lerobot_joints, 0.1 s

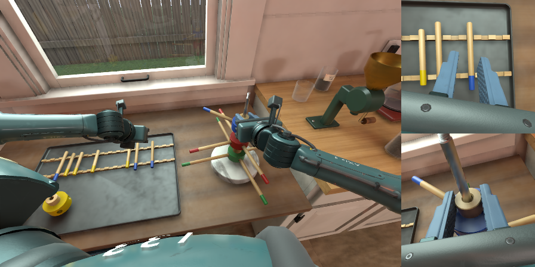R joints 66 22 -89 99 0 -48 -102, 569 60 247, 81 48 -34, 51 -86 -1, 30. L joints 59 78 -87 116 -143 54 75, 454 395 133, 53 15 -83, 30 -96 1, 25. Torso joints 489. Base. Head 21 45. Camera 105 29 619, 66 25 -71, 36 -93 0
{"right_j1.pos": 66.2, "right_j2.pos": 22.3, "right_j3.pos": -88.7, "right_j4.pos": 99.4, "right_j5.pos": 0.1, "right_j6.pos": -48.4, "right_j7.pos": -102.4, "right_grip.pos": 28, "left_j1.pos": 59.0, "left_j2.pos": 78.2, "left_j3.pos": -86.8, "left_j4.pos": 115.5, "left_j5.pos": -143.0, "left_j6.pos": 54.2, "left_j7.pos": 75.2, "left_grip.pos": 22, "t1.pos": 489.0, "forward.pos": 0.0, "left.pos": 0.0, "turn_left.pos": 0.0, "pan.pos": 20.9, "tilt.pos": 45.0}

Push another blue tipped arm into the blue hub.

{"right_j1.pos": 63.7, "right_j2.pos": 17.1, "right_j3.pos": -87.1, "right_j4.pos": 98.6, "right_j5.pos": -3.8, "right_j6.pos": -62.3, "right_j7.pos": -99.0, "right_grip.pos": 19, "left_j1.pos": 58.2, "left_j2.pos": 77.0, "left_j3.pos": -91.4, "left_j4.pos": 109.9, "left_j5.pos": -146.5, "left_j6.pos": 54.0, "left_j7.pos": 85.6, "left_grip.pos": 22, "t1.pos": 489.5, "forward.pos": 0.1, "left.pos": -0.1, "turn_left.pos": 0.0, "pan.pos": 20.7, "tilt.pos": 45.0}
